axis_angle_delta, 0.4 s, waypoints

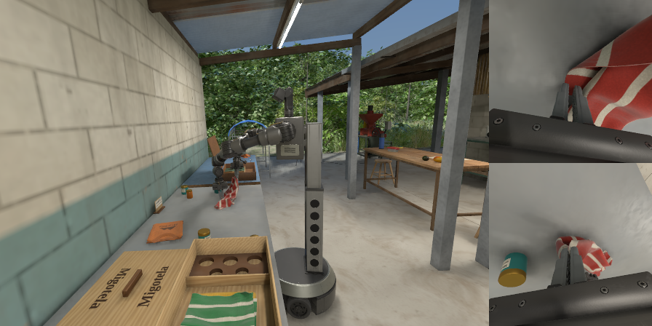R 476 -96 136, -2 38 -93, -85 48 21, 2. L 561 66 14, -7 -1 -100, -98 -19 7, 8. Base. Camera 25 1670 602, 21 -96 -19, -98 -20 -5

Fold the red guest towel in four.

right position: 0.1 0.0 0.0; gripper: 0.2
left position: -0.9 -0.2 -0.2; rotation: 0.25 -0.95 0.19 1.0; gripper: 2.9
base: 0.0 0.0 0.0
